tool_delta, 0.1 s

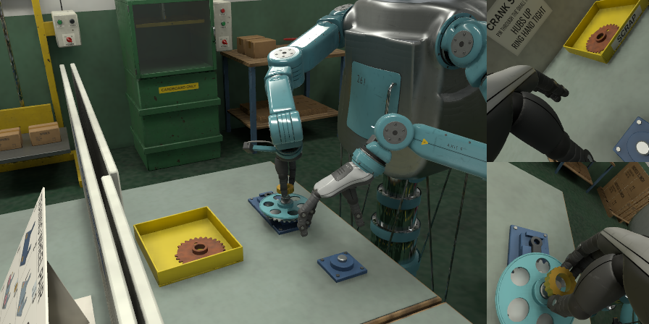R 90 519 1041, 0 100 0, 24 0 97, 35, tips 15 22 124, 21 73 125, 5 71 124. L 162 483 794, 0 100 -1, 99 0 14, 96, tips 15 12 123, 21 -103 125, 4 -106 126. Base. Camera 624, -1 39 92, 100 3 0

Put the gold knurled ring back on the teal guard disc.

R500500515500500500485t502519496i500487497m500495499 L500500500t500500500i500497499m500500500 B500500500
